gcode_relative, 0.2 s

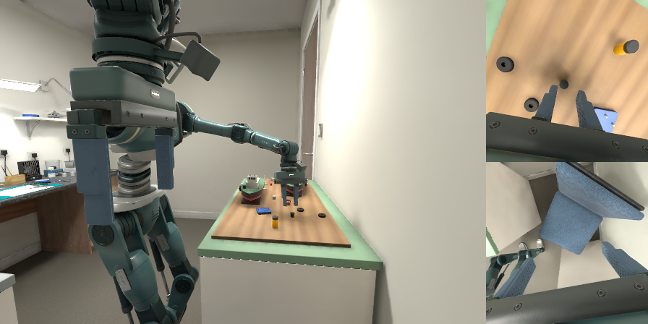R 356 -580 264, 0 0 -100, 0 -100 0, 110. L 577 25 64, 4 -19 -98, -97 -23 0, 32. Base. Camera 502 -806 330, -13 98 -13, 99 13 0

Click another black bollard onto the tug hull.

T2 G91 G1 X5.4 Y-6.7 Z-9.0 A-0.2 B0.3 C0.4 S31.9
